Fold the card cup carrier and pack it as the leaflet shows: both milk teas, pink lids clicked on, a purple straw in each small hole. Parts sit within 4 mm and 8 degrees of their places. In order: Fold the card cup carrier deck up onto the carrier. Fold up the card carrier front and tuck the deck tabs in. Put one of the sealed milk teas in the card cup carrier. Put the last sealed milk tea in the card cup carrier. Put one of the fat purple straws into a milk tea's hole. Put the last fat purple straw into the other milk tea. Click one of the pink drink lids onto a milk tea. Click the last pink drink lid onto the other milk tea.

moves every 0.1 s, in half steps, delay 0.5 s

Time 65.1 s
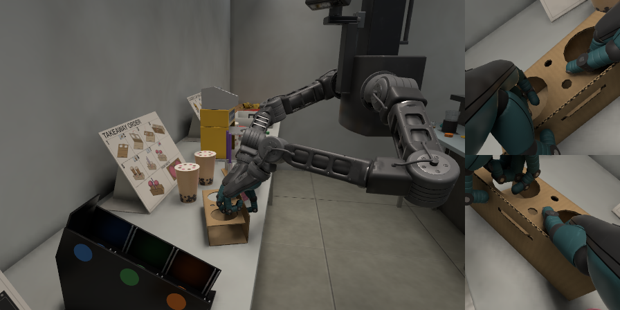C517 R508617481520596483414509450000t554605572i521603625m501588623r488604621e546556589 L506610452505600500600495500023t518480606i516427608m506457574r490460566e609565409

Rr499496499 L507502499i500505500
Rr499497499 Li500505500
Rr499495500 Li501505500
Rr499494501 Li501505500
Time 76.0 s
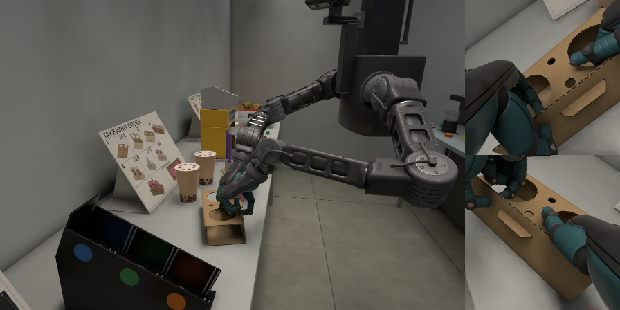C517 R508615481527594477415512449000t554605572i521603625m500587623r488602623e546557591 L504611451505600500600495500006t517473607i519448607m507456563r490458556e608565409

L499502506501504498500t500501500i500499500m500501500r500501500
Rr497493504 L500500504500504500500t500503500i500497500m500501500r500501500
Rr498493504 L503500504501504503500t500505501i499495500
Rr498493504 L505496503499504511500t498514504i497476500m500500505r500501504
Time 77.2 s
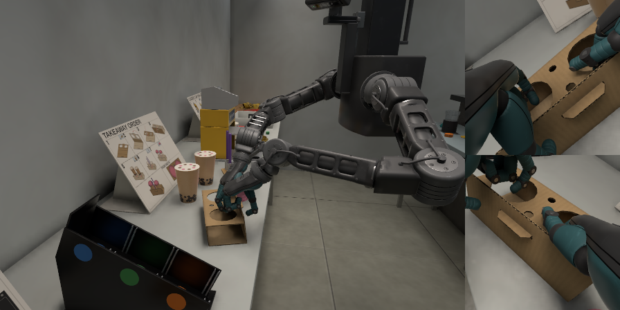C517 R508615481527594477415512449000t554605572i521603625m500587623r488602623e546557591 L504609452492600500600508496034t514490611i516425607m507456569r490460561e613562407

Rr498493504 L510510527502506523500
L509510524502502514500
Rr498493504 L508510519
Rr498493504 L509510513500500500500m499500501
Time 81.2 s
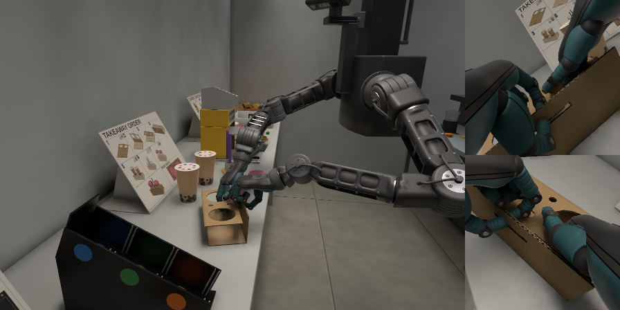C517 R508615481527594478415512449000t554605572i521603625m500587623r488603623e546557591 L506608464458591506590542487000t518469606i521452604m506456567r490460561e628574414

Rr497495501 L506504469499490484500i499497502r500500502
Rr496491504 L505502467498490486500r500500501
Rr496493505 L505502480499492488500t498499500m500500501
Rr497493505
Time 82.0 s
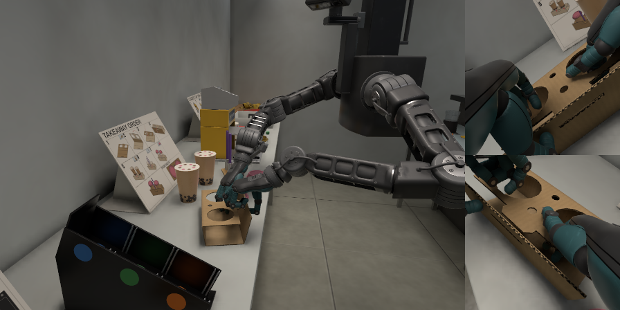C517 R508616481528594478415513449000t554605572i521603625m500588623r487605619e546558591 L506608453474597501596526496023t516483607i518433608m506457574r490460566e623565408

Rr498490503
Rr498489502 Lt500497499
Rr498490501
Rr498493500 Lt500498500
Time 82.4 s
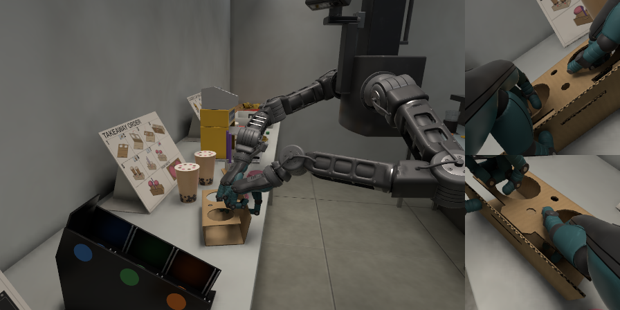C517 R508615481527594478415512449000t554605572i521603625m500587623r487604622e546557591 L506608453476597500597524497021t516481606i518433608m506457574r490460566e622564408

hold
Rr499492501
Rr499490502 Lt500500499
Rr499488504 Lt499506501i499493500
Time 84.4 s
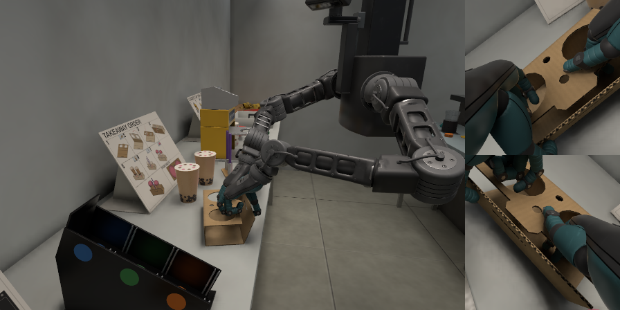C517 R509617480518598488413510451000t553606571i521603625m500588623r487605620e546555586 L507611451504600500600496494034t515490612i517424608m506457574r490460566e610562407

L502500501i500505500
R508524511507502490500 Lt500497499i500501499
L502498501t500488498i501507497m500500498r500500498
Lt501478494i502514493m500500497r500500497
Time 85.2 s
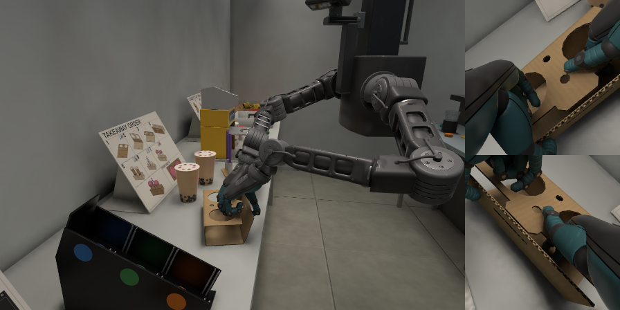C517 R509617480517598489414510450000t554606571i521603625m500588623r487605620e546555586 L506611451505600500600495494030t515488611i517429607m506457574r490460566e609562407

R512524508504502491500r505493504 Lt502491493i501508499m500500497r500500497
Rr505493504 Lt502494496i501504501m500500497
Rr504492504 Lt501498497i500501502m500500497r500499497
Rr503490503 Lt501500499i500500501
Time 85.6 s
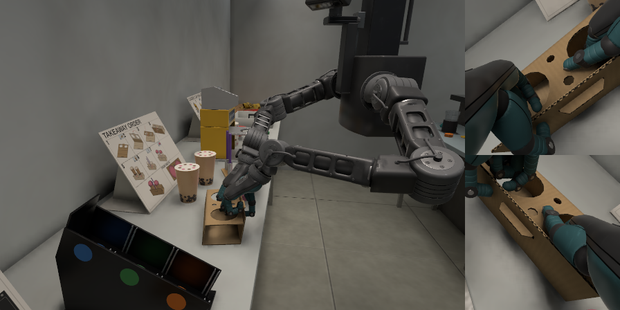C517 R508617481518598489414510451000t555605571i521603625m500588623r486604620e546554586 L506612451505600500600495494004t516469607i519443602m506457570r490460562e609562407

L500500504i500500499m500500501r500500501
Rr498500498 L498500504t500501501
Rr497503497 L498502504t500502500i500497499
Rr496503497 L496502503t499505501i499495500
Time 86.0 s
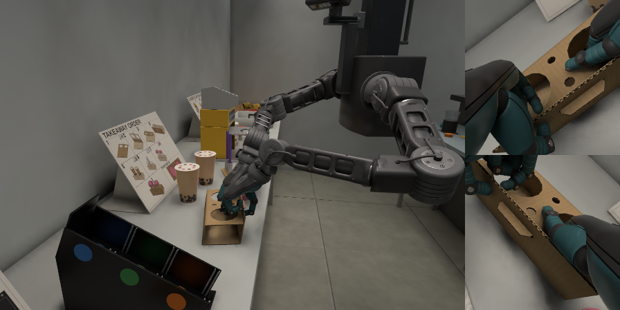C517 R508617481517598490413510452000t555605571i521603625m501587623r488605622e546554586 L506611451505600500600495494004t517469607i519444605m506457566r490460559e609562407

Rr497499498 Lt499509500i498488502m500500504r500500503
Rr498496501 L499502502t500509499i498489502m500500505r500500505
Rr499492503 Li499492502m500500506r500500505
L504502502t501499498i499496502r500500504
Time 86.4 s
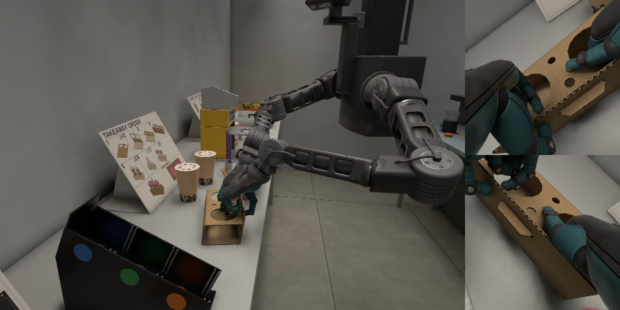C517 R509617481517598490413510452000t554606571i521603625m501588623r488605621e546554586 L506611451505600500600495494006t517471608i519443604m506457566r490460559e609562407

Rr502493504 Lt501496498
Rr503493504 Lm500500501
Rr503493504
Rr503493504 Lt500499500m500500501
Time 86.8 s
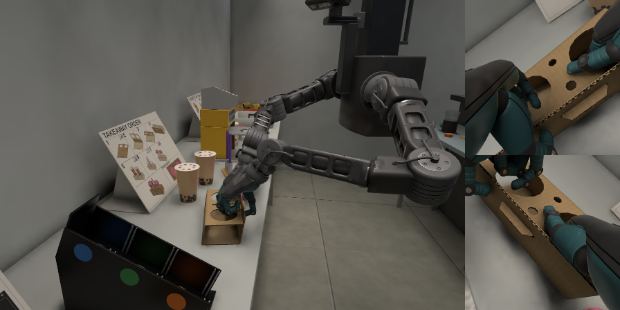C517 R509617481519598489413511452000t553606570i521603625m500588623r486606619e546555586 L505611451505600500600495494022t516481608i517432606m506457571r490460563e608563408

Rr502492504
Rr501490504
hold
Rr498499499
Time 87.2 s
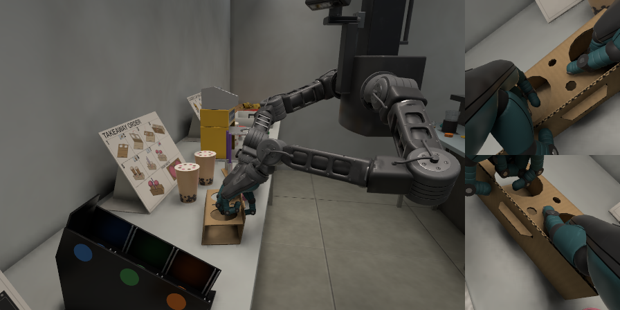C517 R509617481517598490413510452000t554605571i521603625m500587623r488605621e546554586 L505611451505600500600495494020t517478606i517429608m506457574r490460566e608563408

Rr497502497 Lt500499500
Rr497504496 L505500498
Rr498500498
Rr499496501
Rr500492504
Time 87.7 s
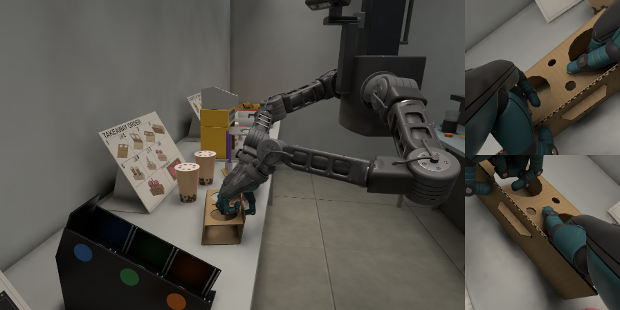C517 R508617481516598490413510452000t554605572i521603625m501587623r488604623e546554586 L505611451505600500600495494020t517478606i517429608m506457574r490460566e608563408

Rr501493505
Rr502493505 L504500500500502504500
Rr501497502 L508494497501506516500
Rr501495502 L512490499501508525500
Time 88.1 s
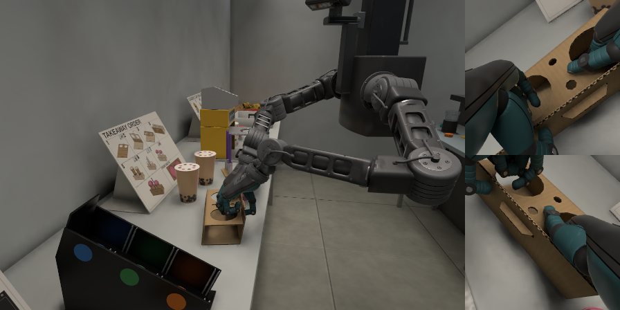C517 R509617481518598489413511452000t553606570i521603625m500588623r486607619e546554586 L505611451505600500600495494020t517478607i517429608m506457574r490460566e608562408

Rr500493502 L513488502503510532500
Rr500490502 L513492510504510533500e544470486
Rr500488502 L514496518505512531500e545490495
Rr500486502 L514498522504510529500t500501500e544514505
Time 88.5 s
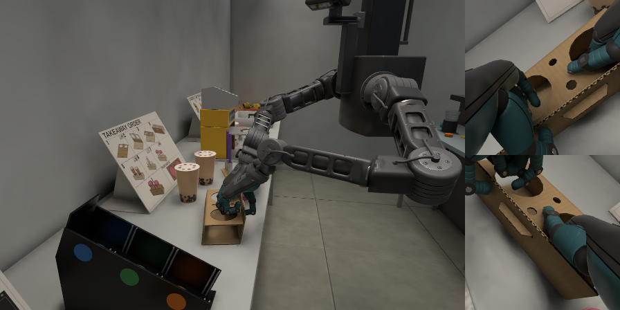C517 R509617481517598489413510452000t554605571i521603625m500588623r487605621e546554586 L505611451504600500600496494020t517478607i517429608m506457574r490460566e609562407

L514502527503510526500e542532513
L515504529504510524500
L512506530506510520500
L510506531504508515500
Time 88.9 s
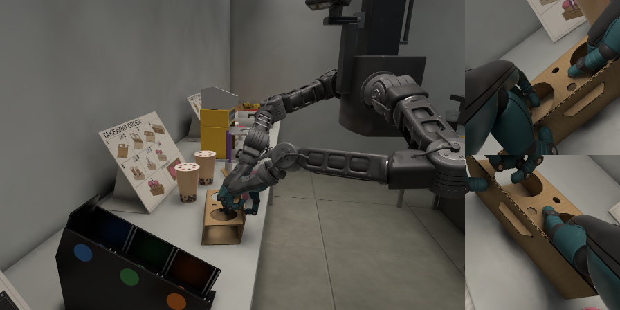C517 R509617481517598490413510452000t554605571i521603625m500588623r488605621e546554586 L506608451483599502598517488019t517477606i517429608m506457574r490460566e618556404

L507506532502504510500
L505504527502502505500
L504504515501500503500
L505504504
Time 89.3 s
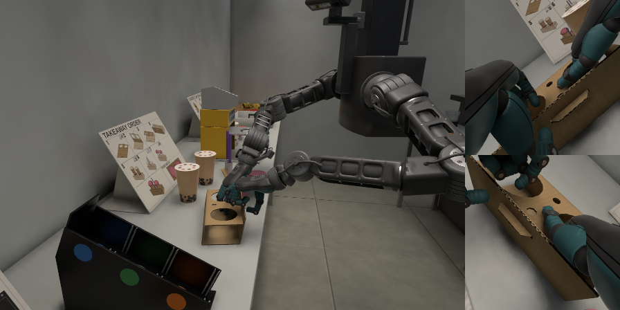C517 R508617481517598489413510452000t554605571i521603625m500588623r487604621e546554586 L507608456465594507592535481020t517478606i517429608m506457574r490460566e626560406

hold
hold
L505506503t501495500i501505500
L507506503
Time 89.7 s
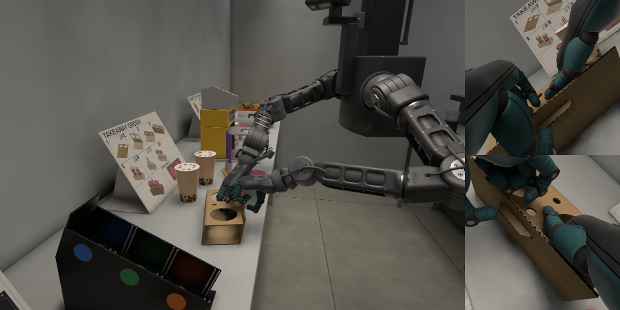C517 R508617481517598490413510451000t554605571i521603625m500588623r487604621e546554586 L508608462458590510588543479020t517478606i517429608m506457574r490460566e629567410

Li501505500
Lt500497500i500505500
Li500505500
Lt500497499i500505500
Li501505500
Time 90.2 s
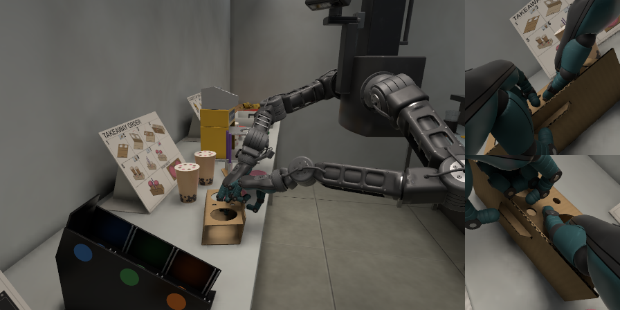C517 R508617481517598490413510451000t554605571i521603625m500588623r487603621e546554586 L507608463457590510587544479019t517477606i517430608m506457574r490460566e630568410

Lt500501499i501505500
Li501505500
Li501505500
Li500505500
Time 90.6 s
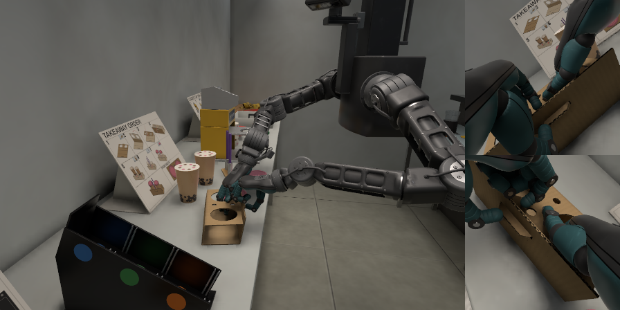C517 R508617481517598490413510451000t554605571i521603625m500588623r487603621e546554586 L508608463457590510587544479012t517473607i518437608m506456574r490460566e630568410

Li500505500
Lt500495498i500504497m500500499r500500499
L507506503t501490497i502507494m500500497r500500497
Lt501486495i502510492
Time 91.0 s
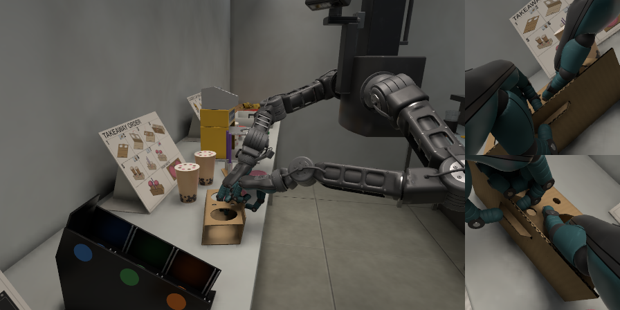C517 R508617481517598489413510451000t554605571i521603625m500588623r487603621e546554586 L508608463457590510587544479009t517474607i519443608m506456574r490460566e630568410

Lt501489495m500500497r500500497
Rr500500502 Lt501488494i501508497m500500497r500500497
Rr501499502 Lt501488494i500508498m500500497
Rr501497503 Lt501488493m500500497r500500497
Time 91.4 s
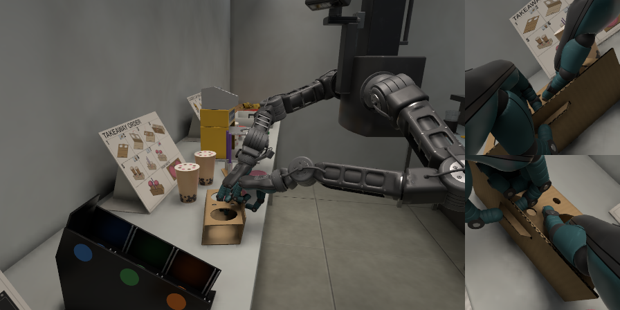C517 R508617481517598489413510451000t554605571i521603625m500588623r487603621e546555586 L508608463457590510587544479006t517473606i519447608m506456573r490460565e630568410

Lt501486492i502510495m500500497r500499497
Rr501493504 L498500504i502511494m500500497
Rr501492503 L496500503
L495500502i502510494m500499497r500499498
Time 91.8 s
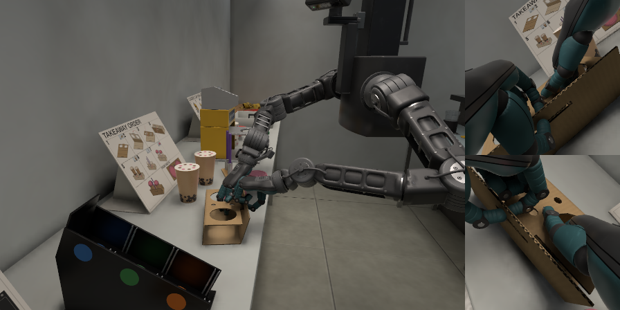C517 R508617481517598490413510452000t554605571i521603625m500588623r487604621e546554586 L508609463457590510587544479000t518467607i520452605m506456569r490460561e630568411

Rr500499498 L495500502
Rr500501498 L495500502
Rr500501497 L495500502t502486491r500499499
R510522507r500498500
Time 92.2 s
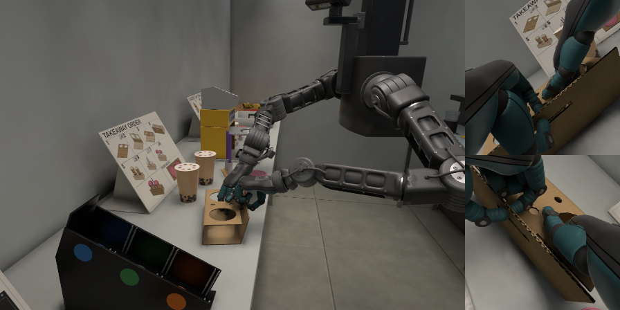C517 R509617481516598490413510452000t554605572i521603625m500587623r487604622e546554586 L508608463457590510587544479000t518466607i520452606m506456565r490459558e630568411

Rr501495502 L496500503
Rr502493504
hold
Rr501496503 Lt501487492i502508495
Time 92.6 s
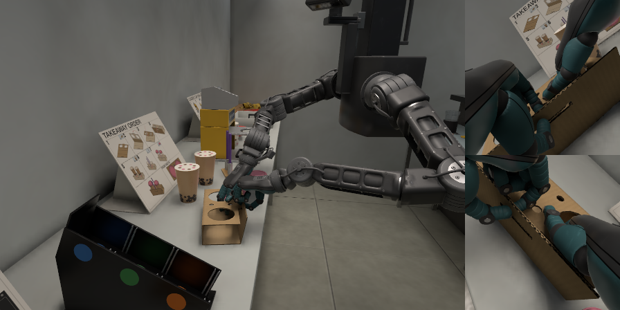C517 R509617481517598490413510452000t553606569i521603625m500588623r487605620e546554586 L507608463457590510587544479000t518466607i520453607m507455563r490458556e628568410

Rr501494504 L503500504t501494497i501504498
Rr501493504 L505502503500498500500t500501500i500500501
Rr501492504 L510502502t500503500i500498501
Rr501490503 L512502503t500505501i499496501
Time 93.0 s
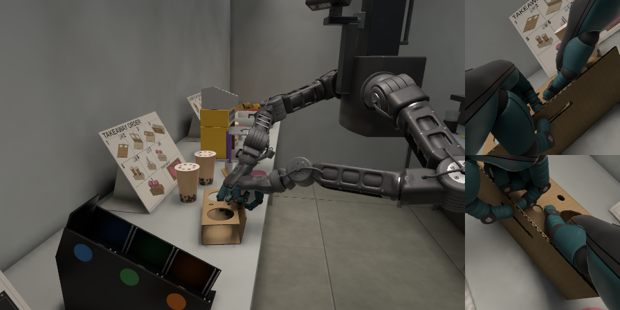C517 R509617481517598489413510452000t553606569i521603625m500588623r487605620e546554586 L506608463458590510588544479000t518466607i520453607m507455563r490457556e628568410

Rr500489502 L514502502t499512499i498482500m500501504r500501503
L512500499t497520502i497473499m500502507r500501505
L510498494500498500500t496522502i497477499m500500506r500501506
L509496486500496500500t494516502i498488500m500500506r500501506
L507498481499496497500t499503501m500500505r500501505
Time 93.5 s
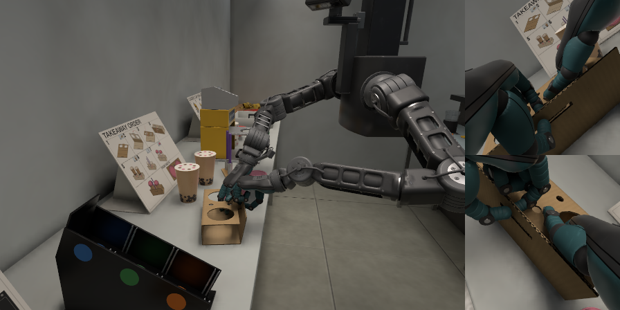C517 R509617481517598490413510452000t553606571i521603625m500587623r488605622e546554586 L507608463457590510588544480000t518468608i520451608m507455563r490457556e629569411

L503498475499496493500t501493497r500501504
L498500472499494488500t503489497
L496500471497494488500t502490496m500500501
L495502473496494485500t501493497
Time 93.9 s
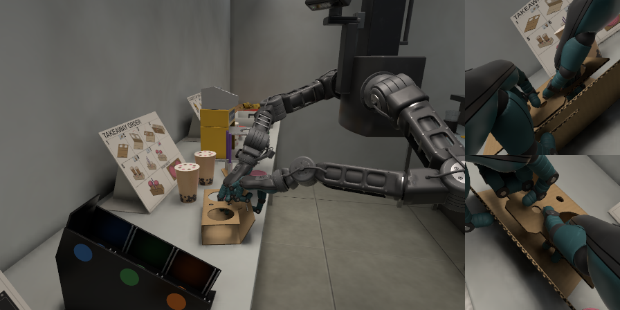C517 R508617481516598490413509452000t554606571i521603625m500587623r488604622e546554586 L508608462457590509588544480030t516487609i517427607m507457569r490458560e631568411

L496504476498496481500t500495498
L494506484498496481500
L494506490496496480500
L494508495497494479500
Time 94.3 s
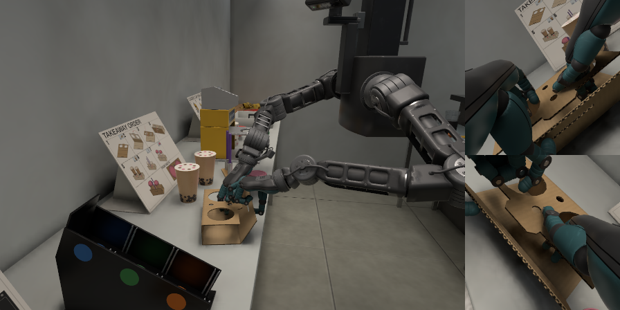C517 R508617481517598490413510452000t554606571i521603625m500587623r487604622e546554586 L508607457461592508590540483032t516487608i516424608m506457573r490460566e630565409

L495508496498494477500t499500500
L497508496499494475500t499501500
L498510499497496474500
L498510499497496474500t499501500
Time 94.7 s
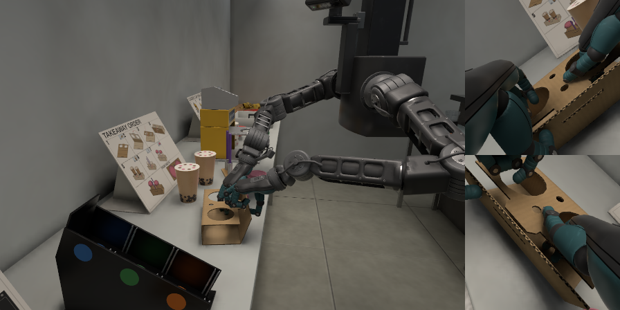C517 R508617481517598490413510452000t554606571i521603625m500587623r487603622e546554586 L507608452471596505595529485025t517480606i516424608m506457574r490460566e624558405

L499510502499498475500
L502506501500500482500
Lt499501501
hold
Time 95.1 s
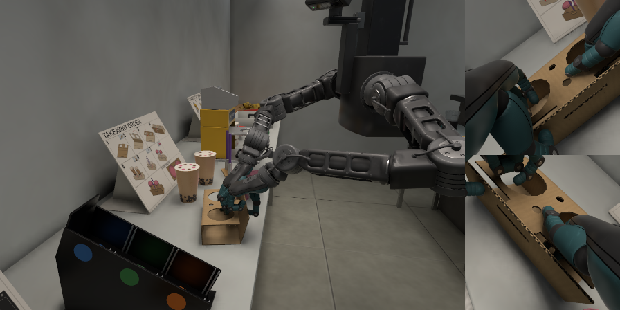C517 R508617481517598490413510452000t554606571i521603625m500587623r487604622e546554586 L506610451487599502599513489025t517480606i516424608m506457574r490460566e616556404

L504502502
hold
hold
L499502502
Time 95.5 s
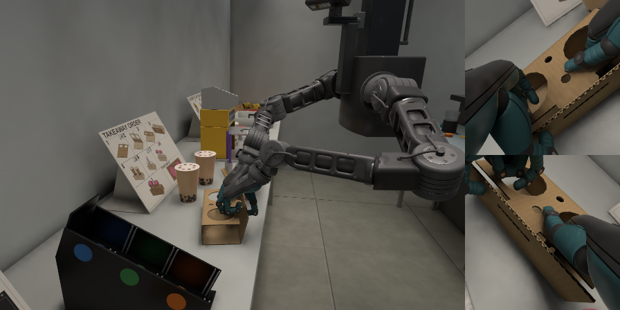C517 R508617481517598490413510452000t554605571i521603625m500587623r488604622e546554586 L506611451503600500600497490026t516481606i516424608m506457574r490460566e610559406

R513524506505500489500 L497500501
R513524506507500490500 L497500501t500499499
L497502501
R513524506507500490500
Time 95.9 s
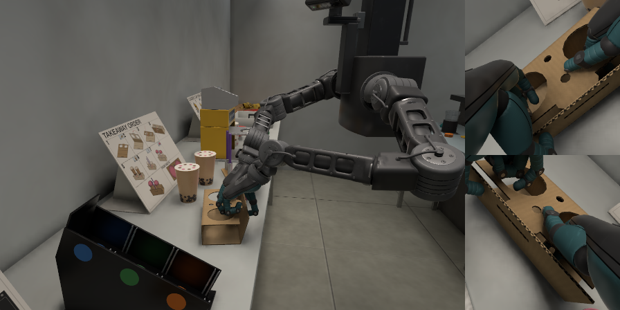C517 R508617481517598490413510452000t554605571i521603625m500587623r487604622e546554586 L506611451503600500599497490027t516483607i516424608m506457574r490460566e609559406

R513524506507500490500 L499502502
R513524506508500488500
Rr500499500 Lt500499500
R513524506503502488500r500498499 L499502502
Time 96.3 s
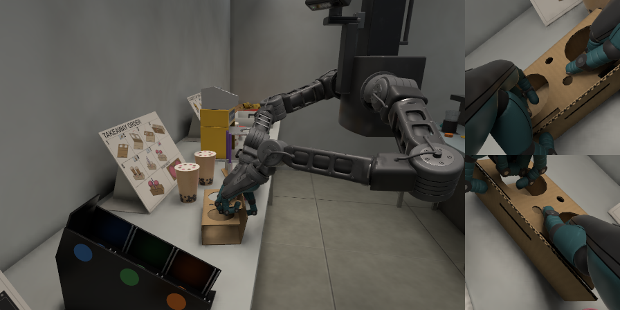C517 R509617481516598491413510452000t554606571i521603625m500587623r487604622e546554585 L505611451503600500599497490027t516483607i516424608m506457574r490460566e609560406

R513524506501502489500r500497499
R510522507r500494500
Rr501492502
Rr502490504
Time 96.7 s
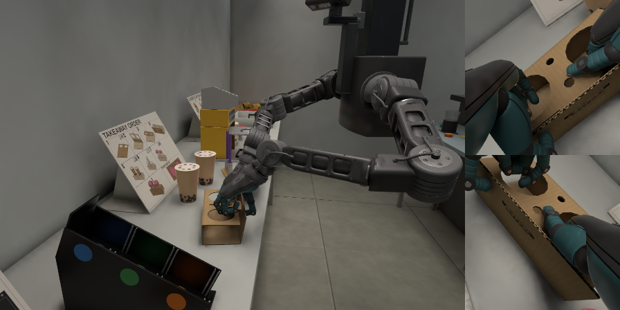C517 R509617481516598493413511452000t554606571i521603625m500588623r488604622e546554584 L504611451503600500599497490027t516482606i516424608m506457574r490460566e608561407

Rr502493504 Lt500498499
R510522507r501496503
R510524507497500488500r500494503 L499502502
R509524509491498487500r500492503
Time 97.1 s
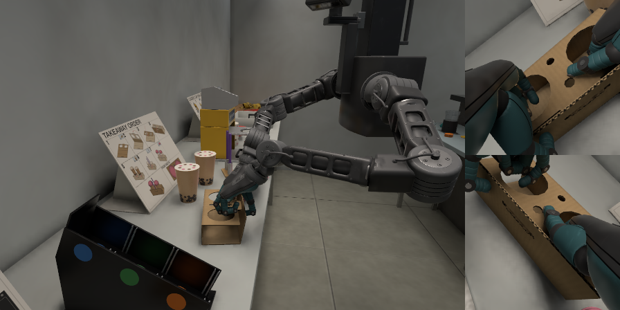C517 R509617481517598492413511452000t554606570i521603625m500588623r487606619e546554585 L504611451503600500599497490027t516483607i516424608m506457574r490460566e608561407

R507522512486498482500r501490504
R507522512485500480500r501489504 L499502502
R508522511487500476500r501488503 L497502501
R509524509488500474500r500487502 L497502501
R510524507490500475500 L497502501
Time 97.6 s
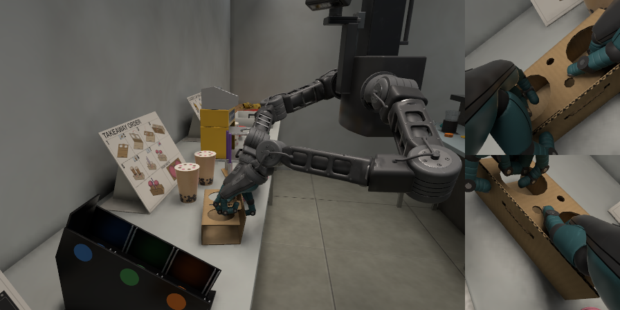C517 R509617481517598491413511452000t554606571i521603625m500587623r487605621e546554585 L504611451503600500599497490027t516482606i516424608m506457574r490460566e608561407

R512524508493500477500r499488501 L499502502
R514526507497498479500r498488501
Rr498489501 L504504502
Rr499490503 Lt500500501
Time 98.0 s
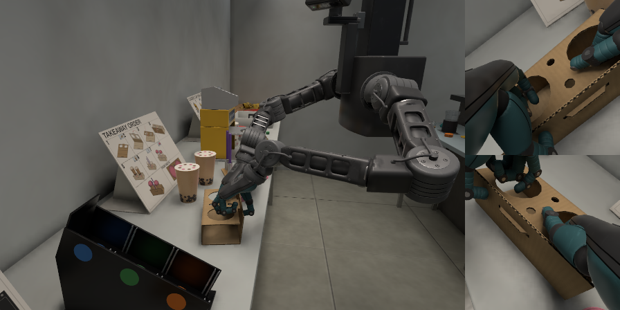C517 R508616482522596480413510451000t554605572i521603625m501587623r488604622e546556591 L503611451503600500599497490026t516482606i516424608m506457574r490460566e607562407

hold
Rr499493504 Lt500501501i501505500
Rr500493504
Rr500493504 Li501505500
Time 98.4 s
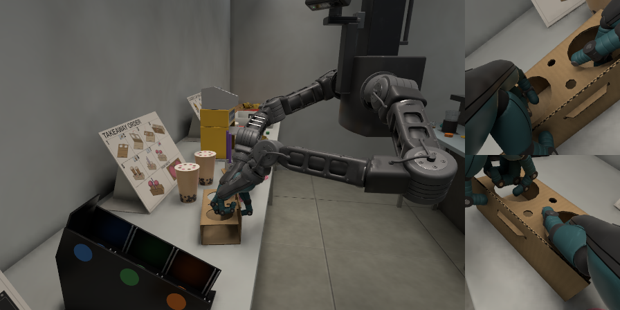C517 R507615482528592474414512450000t554605572i521603625m501587623r487602621e546558592 L502611451503600500599497490026t516481606i516424608m506457574r490460566e606562408

Rr500494504 Li501505500
Rr501494503 Lt500500499i500505500
Rr501495502 Li500505500
Rr501496500 Li500505500
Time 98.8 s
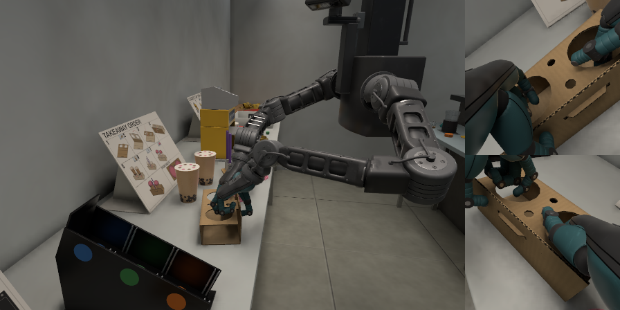C517 R507615482529592474415513449000t554605572i521603625m500588623r487603621e546558592 L502611451503600500599497490026t516482607i516426608m506457574r490460566e606562408

Rr500498499 Li501505500
Rr499499498 Li501505500
Li501505500
Rr498496501 Li501505500
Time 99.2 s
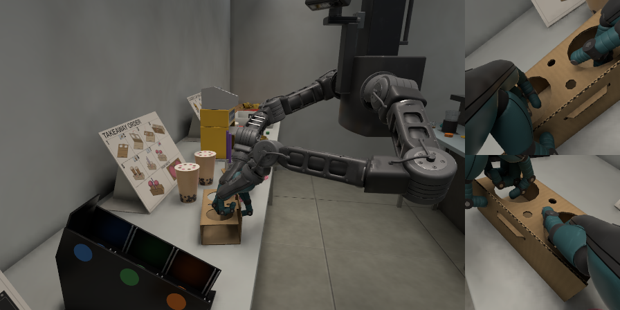C517 R507615482529592475415513450000t554605572i521603625m500587623r488602623e546558592 L502611451503600500599497490023t516483607i517432608m506457574r490460566e606562408

Rr498494503 Li500505500
Rr497493505 Li500505500
Li500505500
Rr497493505 Li501505500
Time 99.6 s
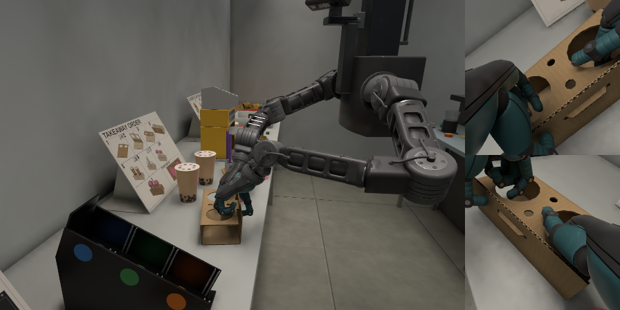C517 R508616482529592474415513450000t554605572i521603625m501588623r488605620e546558592 L502611451503600500599497490020t516483606i518438608m507457574r490460566e606562408

Rr497493504 Lt500498500i500501499
Rr497492504 Lt500495499i501502497m500500499r500500499
Lt500492498i501504496m500500497r500500497
Rr498492502 Lt500491498i501506496
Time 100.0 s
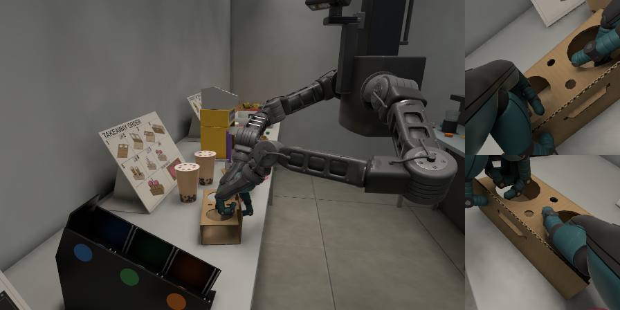C517 R508615482529592474415513449000t554605572i521603625m500588623r488604620e546558593 L502611451503600500599497490017t516483606i519444608m507457574r490460566e606562408

Rr499493500 Lm500500497r500500497
Rr499498499 Lt501492498i501507498m500500497r500500497
Rr500498498 Lm500500497
Rr500496499 Lm500500497r500500497
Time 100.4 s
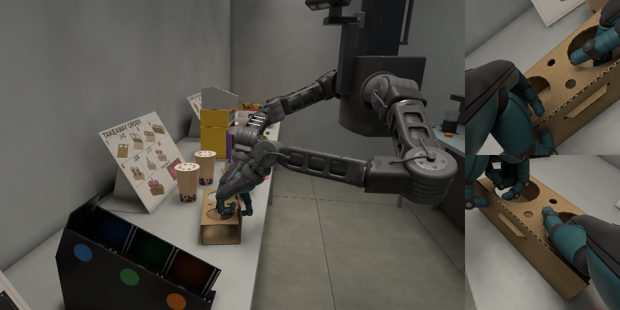C517 R508615482529592474415512449000t554605572i521603625m500587623r487603623e546558593 L502611451503600500599497490013t516481606i519448606m507457573r490460565e607562408

Rr501494501 Lt500495497i501508496m500500497r500499497
R510526507502500487500r501492504 Li501508495m500500497
Rr501493505 Lm500500497r500499497
Rr500493505
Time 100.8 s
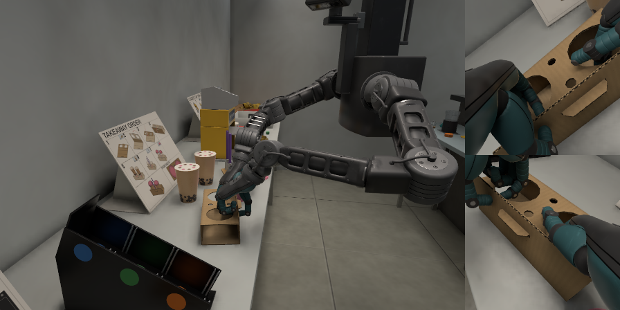C517 R508615481529592474415513449000t554605572i521603625m500588623r487604621e546558593 L502611450503600500599497490007t517475607i520449606m507457569r490459561e607562408

Rr499493504 Lm500499498r500499498
Rr498493504 L503506504
Rr497492504 L505506504
Rr496492504
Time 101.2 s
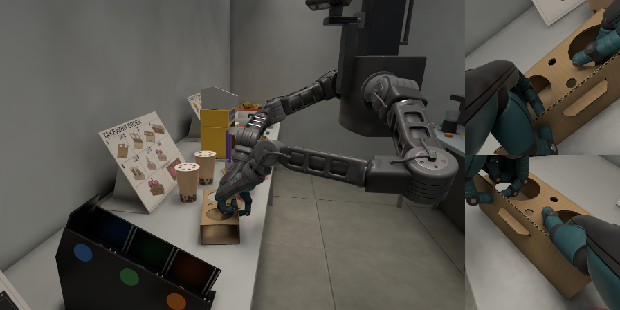C517 R508616481529592474415513450000t554605572i521603625m500587623r488604619e546558592 L502611450503600500599497490006t517474607i519449607m507457566r490459558e607562408

Rr496492503
Rr495493502
Rr495494500
Rr495496499
Rr496497499
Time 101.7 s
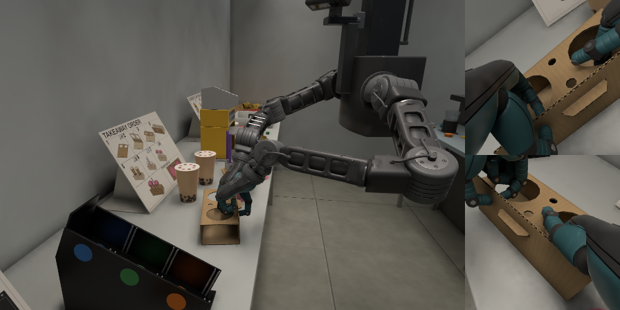C517 R508615481529592474414512450000t554605572i521603625m501587623r488603622e546558593 L502611450503600500599497490007t517474607i519449607m507456563r490458556e607562408

Rr496496500
Rr497495502
Rr498493504
hold
Rr498493504
